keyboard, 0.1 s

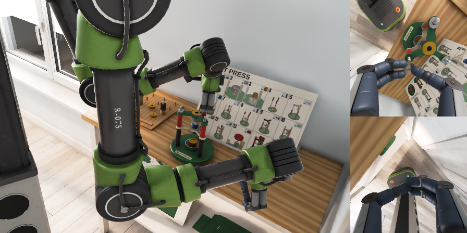R 241 651 585, 0 100 0, 26 0 -97, 0, tips 0 -4 128, 12 4 130, -12 5 130. L 140 547 889, 0 100 0, 15 0 99, 8, tips 0 13 129, 12 -12 131, -12 -12 131. Base. Camera 770, 4 55 84, 100 -7 0

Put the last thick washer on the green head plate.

L> f3 i1 x4
